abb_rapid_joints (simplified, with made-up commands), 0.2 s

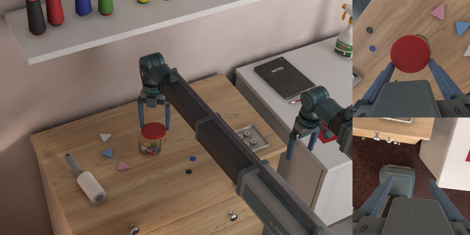R joints -3 2 25 0 -90 0, 479 -149 953, 1 1 -100, 4 -100 -1, 80. L joints 4 192 192 -3 -99 138, 794 227 956, -17 4 -99, 62 78 -7, 77. Torso joints 703. Camera -419 817 2321, 62 -35 -70, -46 -89 3
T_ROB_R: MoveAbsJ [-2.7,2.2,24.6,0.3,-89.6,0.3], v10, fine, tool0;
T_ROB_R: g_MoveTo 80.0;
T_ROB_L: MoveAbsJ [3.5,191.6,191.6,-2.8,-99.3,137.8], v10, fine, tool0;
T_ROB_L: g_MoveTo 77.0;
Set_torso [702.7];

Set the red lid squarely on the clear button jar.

T_ROB_L: MoveAbsJ [4.4,198.7,198.7,-3.4,-100.2,155.0], v150, fine, tool0;
T_ROB_L: g_MoveTo 67.2;
